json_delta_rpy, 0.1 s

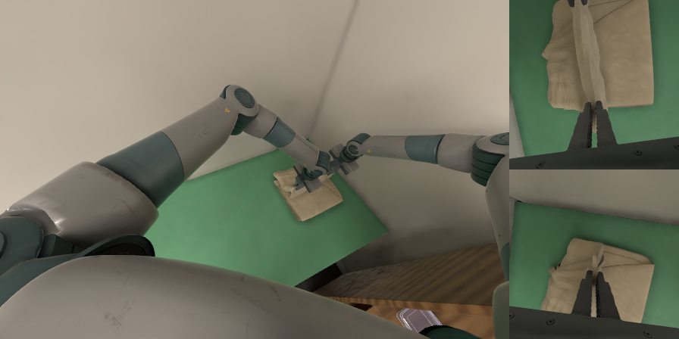R 710 -226 137, 18 11 -98, -73 -65 -21, 8. L 584 -79 136, 18 11 -98, -74 -64 -21, 8. Base. Head 14 54. Camera 129 16 869, 56 14 -82, 25 -97 0

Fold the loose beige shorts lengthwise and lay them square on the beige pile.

{"right": {"position": {"x": -2.8, "y": -2.1, "z": -3.8}, "grip": 0.04}, "left": {"position": {"x": -2.9, "y": -2.4, "z": -3.5}, "grip": 0.07}}
